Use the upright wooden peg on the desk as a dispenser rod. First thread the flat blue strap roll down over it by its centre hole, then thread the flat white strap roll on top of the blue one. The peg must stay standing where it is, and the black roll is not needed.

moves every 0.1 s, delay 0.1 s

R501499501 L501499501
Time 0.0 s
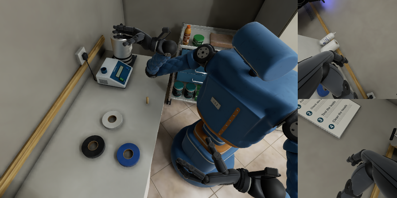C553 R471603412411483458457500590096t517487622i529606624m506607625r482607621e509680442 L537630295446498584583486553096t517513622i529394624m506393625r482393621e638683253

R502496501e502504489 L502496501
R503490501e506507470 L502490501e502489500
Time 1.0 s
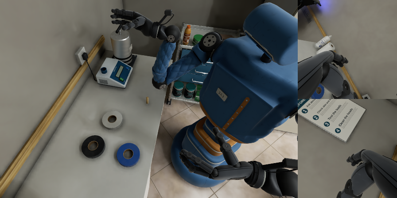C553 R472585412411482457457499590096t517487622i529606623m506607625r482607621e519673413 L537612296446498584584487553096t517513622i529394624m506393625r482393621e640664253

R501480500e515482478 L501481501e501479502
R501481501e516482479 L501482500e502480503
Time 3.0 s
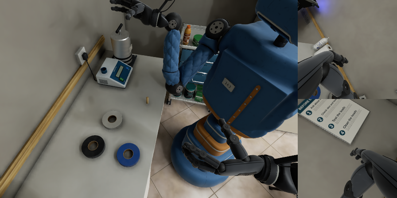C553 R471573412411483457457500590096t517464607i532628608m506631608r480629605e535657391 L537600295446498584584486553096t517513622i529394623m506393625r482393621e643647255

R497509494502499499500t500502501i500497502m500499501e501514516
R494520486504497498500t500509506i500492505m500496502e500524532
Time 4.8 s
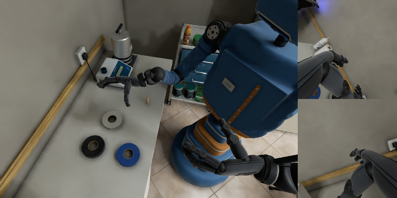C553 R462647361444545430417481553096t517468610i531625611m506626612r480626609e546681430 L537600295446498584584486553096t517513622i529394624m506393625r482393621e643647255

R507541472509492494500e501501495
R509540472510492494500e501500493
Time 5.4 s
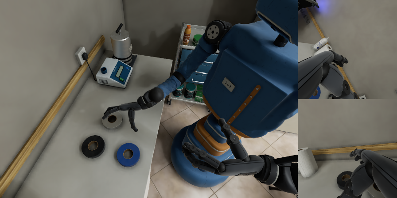C553 R469677341465566434407483533096t517468610i531625611m506626612r480626609e548681427 L537600295446498584584486553096t517513622i529394623m506393625r482393621e643647255

R514538474510492494500e490493492
R513535477509492495500e495495488
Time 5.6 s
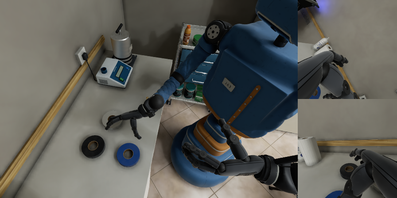C553 R472686335472573437404486526096t517468610i531625611m506626612r480626609e546680425 L537600295446498584584486553096t517513622i529394624m506393625r482393621e643647255

R512527481506494496500e494495490
R509518488503497497500e492494495
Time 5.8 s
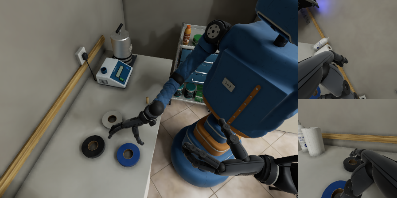C553 R475694330479578441403488520096t517468610i531625611m506626612r480626609e545679423 L537600295446498584584486553096t517513622i529394624m506393625r482393621e643647255

R505508496e494496498
R502501500
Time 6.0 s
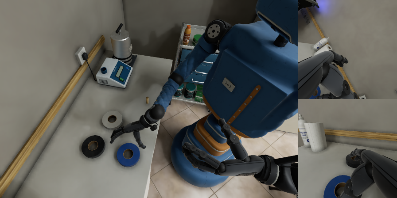C553 R476698328481579442402489518096t517468610i531625611m506626612r480626609e543678422 L537600295446498584584486553096t517513622i529394623m506393625r482393621e643647255

R501498501500500500500
R500498501
R501501501
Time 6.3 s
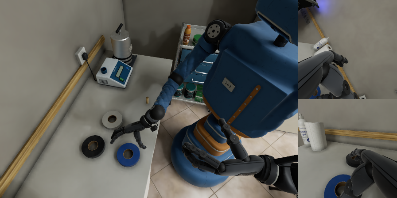C553 R477698328481579442402489518096t517468610i531625611m506626612r480626609e543678422 L537600295446498584584486553096t517513622i529394624m506393625r482393621e643647255

R503510503
R505520503
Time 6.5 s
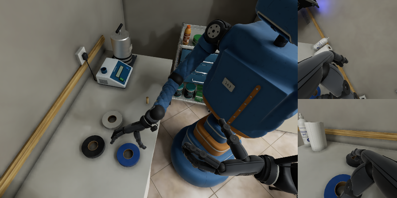C553 R477699328481579442402490518096t517468610i531625611m506626612r480626609e543678422 L537600295446498584584486553096t517513622i529394624m506393625r482393621e643647255

R502527496
R499529489
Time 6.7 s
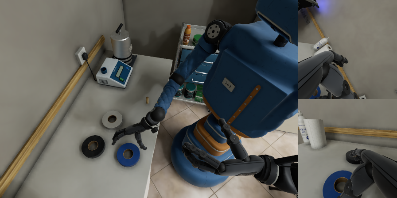C553 R477706327481579442402490518096t517468610i531625611m506626612r480626609e546680421 L537600295446498584584486553096t517513622i529394624m506393625r482393621e643647255

R497524487
R497516489
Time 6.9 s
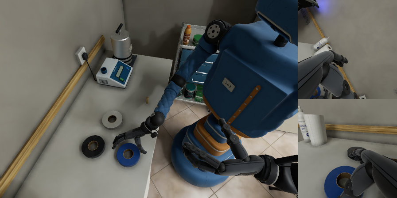C553 R477711325481579442402490518096t517468610i531625611m506626612r480626609e546680419 L537600295446498584584486553096t517513622i529394624m506393625r482393621e643647255

R498511492
R498508494
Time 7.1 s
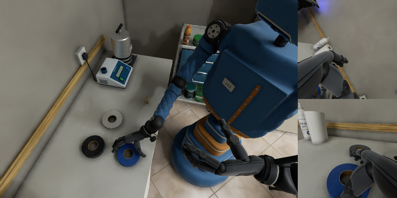C553 R476715322481579442402490518096t517468610i531625611m506626612r480626609e547679416 L537600295446498584584486553096t517513622i529394624m506393625r482393621e643647255

R499504497
hold
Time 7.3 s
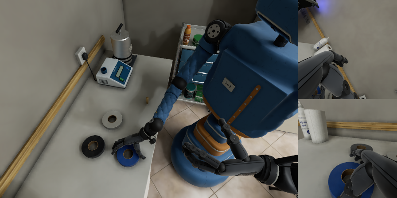C553 R476716321481579442402490518096t517468609i531625611m506626612r480626609e547679414 L537600295446498584584486553096t517513622i529394624m506393625r482393621e643647255

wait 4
R501498502
hold
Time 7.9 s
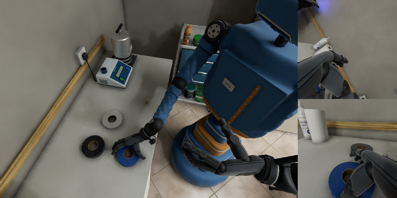C553 R476717321481579442402490518096t517468609i531625611m506626612r480626609e547679414 L537600295446498584584486553096t517513622i529394624m506393625r482393621e643647255

hold
Ri500499501r500498501
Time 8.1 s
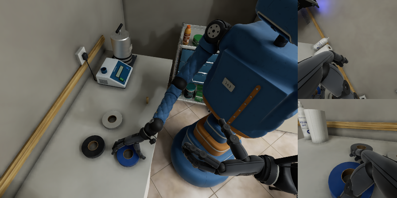C553 R476716321481579442402490518096t517468609i531625611m506626612r480626609e547679414 L537600295446498584584486553096t517513622i529394624m506393625r482393621e643647255

R500499501t500503505i499493505m500495505r501493505
Rt500512508i499488508m500489508r501488509
R500500501t500507506i499487508m500488508r501488508
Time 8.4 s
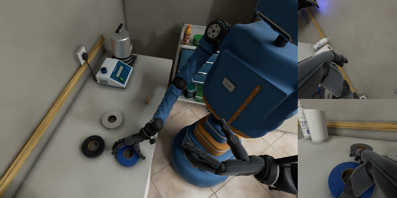C553 R476717321481579442402490518096t517468611i531623612m506625612r480624610e547679414 L537600295446498584584486553096t517513622i529394623m506393625r482393621e643647255

Rt500498498i499489508m500487508r501488508
Rt500494494i499490506m500494503r501494503
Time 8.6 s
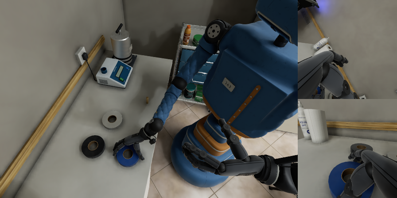C553 R476717321481579442402490518096t517474616i530613619m506617619r481615617e547679414 L537600295446498584584486553096t517513622i529394624m506393625r482393621e643647255

R501499501t499500500i500502499m500501499r500498501
R502501500t499507504i500501498m500500498r500499500
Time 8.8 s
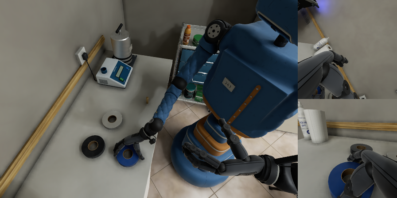C553 R475716321480579442402489518096t517470613i529610622m506614621r481612619e547679414 L537600295446498584584486553096t517513622i529394623m506393625r482393621e643647255

Rt499513508i500500498m500498499
R501500501m500497500
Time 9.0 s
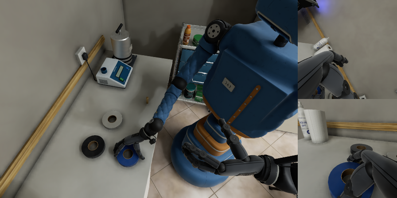C553 R475716321480579442402489518096t517472614i530610621m506615620r481612618e547679414 L537600295446498584584486553096t517513622i529394624m506393625r482393621e643647255

Rt500509504i500495502m500496502r500496502
R501499501t500508503i500496502m500495502r500495502e495498501
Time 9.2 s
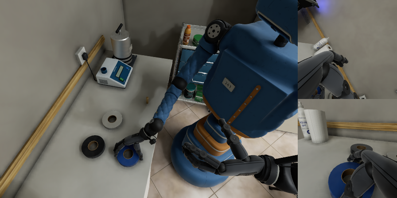C553 R476716321480579442402489518096t517479618i529608621m506614619r481613618e547679414 L537600295446498584584486553096t517513622i529394624m506393625r482393621e643647255

R501497501e495497501
R500490501m500494502
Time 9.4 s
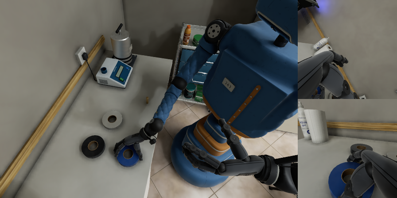C553 R476716321480579442402489518096t517481619i529606622m506614620r482612619e546678414 L537600295446498584584486553096t517513622i529394624m506393625r482393621e643647255

R501482502t500511502i500494503m500489504r500496501
R502470506t500512503i500493503m500486505
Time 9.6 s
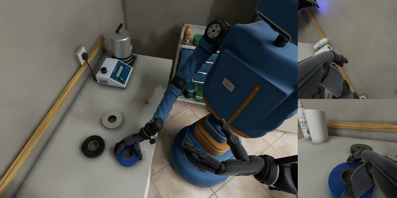C553 R476715321481579442402489518096t517482619i529605622m506614620r482611619e546678415 L537600295446498584584486553096t517513622i529394624m506393625r482393621e643647255

R504463514t500515504i499491504e490498516
R507464527t499512503m500484504r500495501e490500529
